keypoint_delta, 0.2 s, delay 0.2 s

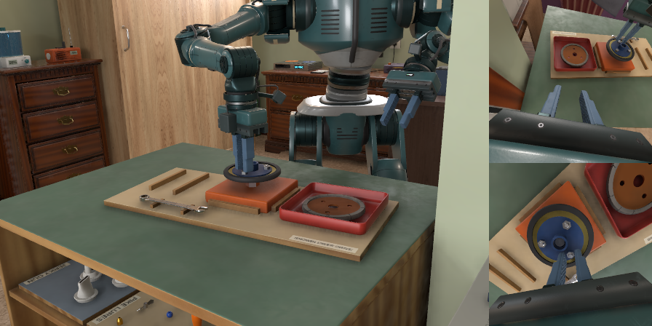R -13 302 965, 1 100 0, 59 0 -81, 18. L 321 238 1045, -50 70 -51, -70 1 71, 36. Base. Camera 396, -1 30 96, 100 4 0

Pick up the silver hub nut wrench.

R473478505516503502516497480 L500500500 B500500500
